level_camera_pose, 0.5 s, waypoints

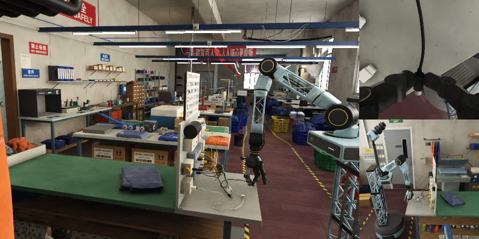R 480 636 1560, -5 99 -9, 81 9 58, 8, tips 0 -17 175, 30 97 175, 0 15 176, -30 96 176. Base. Camera 702, 0 15 99, 100 -3 0
R620659640495599491581509558008t500500500i500500500m500500500r500500500 B500500500

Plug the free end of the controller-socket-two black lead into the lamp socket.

R619659637497600491583507556000t500510496i500498501m500484494r500499500
